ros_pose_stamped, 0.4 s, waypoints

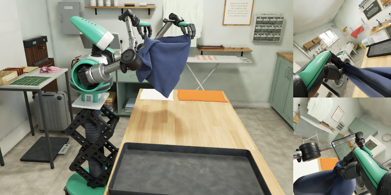R 349 113 658, 25 27 -93, 62 69 37, 2, tips 15 34 124, 21 50 125, 1 52 127, -13 48 122, -28 49 109. L 639 108 657, 31 -39 -87, -53 69 -50, 0, tips 17 -45 122, 22 -57 127, 4 -53 126, -13 -47 122, -28 -49 109. Base. Camera 490 -1562 879, -8 93 -37, 100 8 0
right_pose: {position: {x: 0.3489, y: 0.1131, z: 0.6582}, orientation: {x: 0.354, y: 0.916, z: 0.173, w: 0.071}}
right_gripper: {position: 0.0019}
right_thumb: {thumb_x: 0.0150, thumb_y: 0.0337, thumb_z: 0.1242}
right_index: {index_x: 0.0214, index_y: 0.0495, index_z: 0.1254}
right_middle: {middle_x: 0.0010, middle_y: 0.0517, middle_z: 0.1269}
right_ring: {ring_x: -0.0126, ring_y: 0.0479, ring_z: 0.1218}
right_little: {little_x: -0.0280, little_y: 0.0488, little_z: 0.1087}
left_pose: {position: {x: 0.6395, y: 0.1075, z: 0.6565}, orientation: {x: -0.312, y: 0.914, z: -0.244, w: 0.084}}
left_gripper: {position: 0.0000}
left_thumb: {thumb_x: 0.0168, thumb_y: -0.0452, thumb_z: 0.1220}
left_index: {index_x: 0.0220, index_y: -0.0573, index_z: 0.1271}
left_middle: {middle_x: 0.0040, middle_y: -0.0530, middle_z: 0.1259}
left_ring: {ring_x: -0.0127, ring_y: -0.0473, ring_z: 0.1217}
left_little: {little_x: -0.0280, little_y: -0.0493, little_z: 0.1095}
base: {forward: 0.0000, left: 0.0000, turn_left: 0.000}

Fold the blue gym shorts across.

right_pose: {position: {x: 0.3481, y: 0.1110, z: 0.6591}, orientation: {x: 0.354, y: 0.916, z: 0.174, w: 0.071}}
right_gripper: {position: 0.0000}
right_thumb: {thumb_x: 0.0187, thumb_y: 0.0681, thumb_z: 0.1084}
right_index: {index_x: 0.0189, index_y: 0.0298, index_z: 0.1160}
right_middle: {middle_x: 0.0048, middle_y: 0.0395, middle_z: 0.1202}
right_ring: {ring_x: -0.0126, ring_y: 0.0472, ring_z: 0.1213}
right_little: {little_x: -0.0277, little_y: 0.0496, little_z: 0.1096}
left_pose: {position: {x: 0.6390, y: 0.1055, z: 0.6571}, orientation: {x: -0.312, y: 0.914, z: -0.244, w: 0.085}}
left_thumb: {thumb_x: 0.0186, thumb_y: -0.0691, thumb_z: 0.1096}
left_index: {index_x: 0.0194, index_y: -0.0338, index_z: 0.1169}
left_middle: {middle_x: 0.0047, middle_y: -0.0440, middle_z: 0.1212}
left_little: {little_x: -0.0279, little_y: -0.0493, little_z: 0.1095}
base: {forward: 0.0000, left: -0.0003, turn_left: 0.000}
